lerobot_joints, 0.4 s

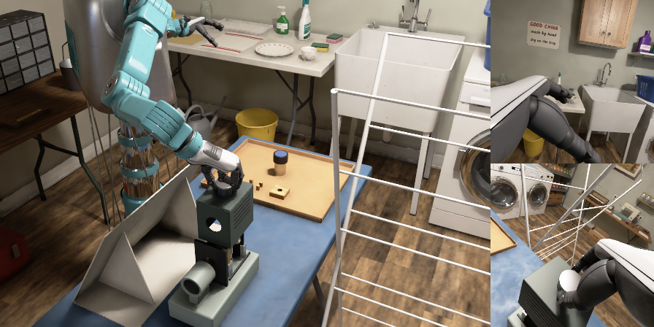R joints -43 43 96 61 79 -85 -38, 32 -759 289, 18 20 -96, 79 -61 2, 17, tips 15 24 124, 15 67 125, 6 45 63. L joints -10 17 -31 142 -46 -67 100, 409 167 332, 77 -34 -54, -55 -78 -30, 96, tips 15 12 123, 21 -106 124, 4 -106 125. Torso joints 422. Base. Camera -325 -1602 909, 37 77 -52, 90 -44 0
{"right_j1.pos": -42.6, "right_j2.pos": 43.5, "right_j3.pos": 96.2, "right_j4.pos": 60.8, "right_j5.pos": 79.2, "right_j6.pos": -84.8, "right_j7.pos": -38.4, "right_grip.pos": 17, "right_thumb_x.pos": 15.1, "right_thumb_y.pos": 23.9, "right_thumb_z.pos": 123.7, "right_index_x.pos": 14.9, "right_index_y.pos": 66.7, "right_index_z.pos": 124.9, "right_middle_x.pos": 6.5, "right_middle_y.pos": 44.6, "right_middle_z.pos": 63.3, "left_j1.pos": -9.8, "left_j2.pos": 16.7, "left_j3.pos": -30.9, "left_j4.pos": 141.8, "left_j5.pos": -45.6, "left_j6.pos": -67.1, "left_j7.pos": 99.8, "left_grip.pos": 100, "left_thumb_x.pos": 15.1, "left_thumb_y.pos": 11.9, "left_thumb_z.pos": 123.1, "left_index_x.pos": 21.2, "left_index_y.pos": -105.6, "left_index_z.pos": 124.3, "left_middle_x.pos": 4.1, "left_middle_y.pos": -106.2, "left_middle_z.pos": 125.3, "t1.pos": 422.4, "forward.pos": 0.0, "left.pos": 0.0, "turn_left.pos": 0.0}

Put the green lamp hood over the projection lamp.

{"right_j1.pos": -37.3, "right_j2.pos": 42.0, "right_j3.pos": 90.9, "right_j4.pos": 54.0, "right_j5.pos": 78.0, "right_j6.pos": -79.7, "right_j7.pos": -46.1, "right_grip.pos": 1, "right_thumb_x.pos": 16.6, "right_thumb_y.pos": 41.7, "right_thumb_z.pos": 119.2, "right_index_x.pos": 17.9, "right_index_y.pos": 47.8, "right_index_z.pos": 119.0, "right_middle_x.pos": 6.5, "right_middle_y.pos": 44.7, "right_middle_z.pos": 63.2, "left_j1.pos": -9.8, "left_j2.pos": 16.7, "left_j3.pos": -30.9, "left_j4.pos": 141.8, "left_j5.pos": -45.5, "left_j6.pos": -67.0, "left_j7.pos": 99.8, "left_grip.pos": 100, "left_thumb_x.pos": 15.1, "left_thumb_y.pos": 11.9, "left_thumb_z.pos": 123.1, "left_index_x.pos": 21.2, "left_index_y.pos": -105.6, "left_index_z.pos": 124.3, "left_middle_x.pos": 4.1, "left_middle_y.pos": -106.1, "left_middle_z.pos": 125.3, "t1.pos": 422.4, "forward.pos": 0.0, "left.pos": 0.0, "turn_left.pos": 0.0}
